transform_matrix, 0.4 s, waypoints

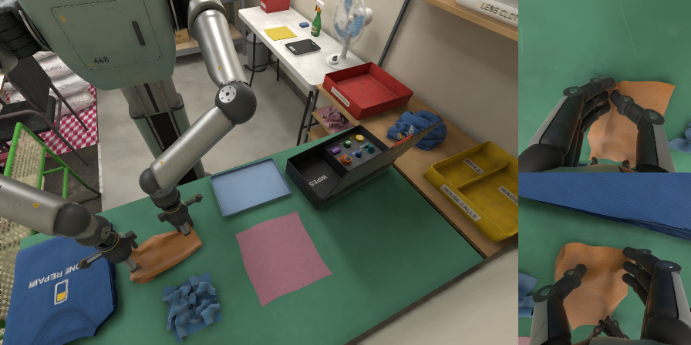R 503 -185 34, -1 -1 -100, -94 -35 1, 54, tips 0 -37 145, 23 35 146, 0 35 147, -23 35 146. L 441 -8 18, 0 0 -100, 98 18 0, 0, tips 0 17 143, 23 5 144, 0 0 146, -23 4 144. Base. Camera 863 121 820, -55 21 -81, 36 93 0
right matrix: 0.355 -0.935 -0.006 0.503 -0.935 -0.355 -0.008 -0.185 0.006 0.008 -1.000 0.034; gripper: 0.054; thumb: 0.000 -0.037 0.145; index: 0.023 0.035 0.146; middle: 0.000 0.035 0.147; ring: -0.023 0.035 0.146
left matrix: -0.181 0.983 0.002 0.441 0.983 0.181 0.004 -0.008 0.003 0.003 -1.000 0.018; gripper: 0.000; thumb: 0.000 0.017 0.143; index: 0.023 0.005 0.144; middle: 0.000 0.000 0.146; ring: -0.023 0.004 0.144
base: 0.000 0.000 0.000

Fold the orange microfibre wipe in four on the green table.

right matrix: 0.300 -0.954 -0.006 0.500 -0.954 -0.300 0.001 -0.185 -0.003 0.005 -1.000 0.033; index: 0.023 0.035 0.147
left matrix: -0.181 0.983 -0.003 0.440 0.983 0.181 0.003 -0.007 0.003 -0.002 -1.000 0.015; thumb: 0.000 0.010 0.141; index: 0.023 0.006 0.144; middle: 0.000 0.005 0.144; ring: -0.023 0.003 0.144
